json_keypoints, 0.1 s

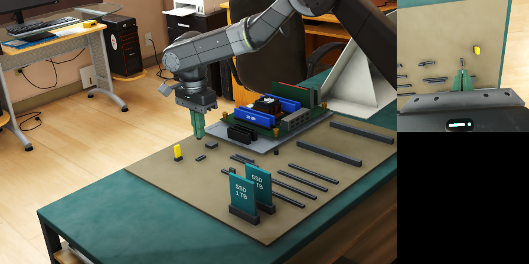R 703 175 86, 0 0 -100, 100 -2 0, 2. Base. Camera -230 970 670, 69 -58 -43, -68 -73 -10
{"arm": {"points": [702.8, 174.6, 206.1, 692.0, 174.8, 86.1, 714.1, 174.3, 86.1]}, "base": [0.0, 0.0, 0.000]}

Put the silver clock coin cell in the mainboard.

{"arm": {"points": [707.4, 158.8, 218.2, 697.7, 160.2, 98.1, 717.5, 157.1, 98.2]}}
